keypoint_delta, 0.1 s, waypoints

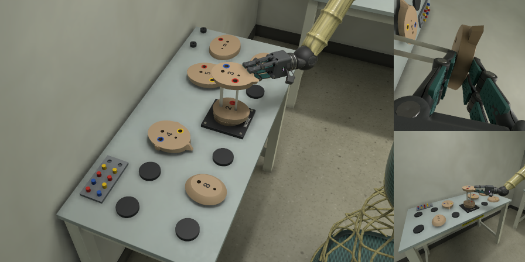R 182 927 1143, -90 -9 -43, 8 -100 4, 23. Base. Camera 1932, 0 73 68, 100 0 0

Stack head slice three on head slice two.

R500504499501474503498519501 B500500500
